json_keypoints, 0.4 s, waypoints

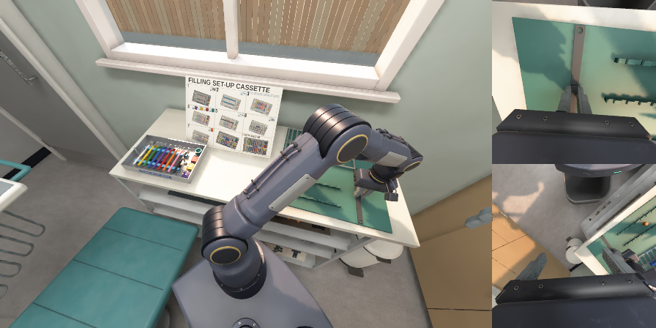R 413 -168 309, 0 0 -100, 0 100 0, 110. L 558 43 25, 0 1 -100, -57 82 1, 11. Base. Head 52 52. Camera 20 58 621, 38 49 -78, 78 -62 0
{"right": {"points": [413.1, -168.1, 429.1, 412.8, -233.0, 309.1, 412.9, -103.0, 309.1]}, "left": {"points": [557.9, 41.6, 145.3, 549.0, 55.3, 25.4, 566.6, 29.8, 25.2]}, "base": [0.0, 0.0, 0.000], "head": [0.899, 0.901]}

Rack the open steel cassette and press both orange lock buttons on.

{"right": {"points": [412.9, -167.8, 429.2, 412.7, -232.9, 309.3, 412.8, -102.9, 309.1]}, "left": {"points": [562.2, 34.5, 145.6, 554.7, 46.0, 25.7, 569.5, 24.6, 25.5]}, "base": [0.0, -0.1, 0.000]}
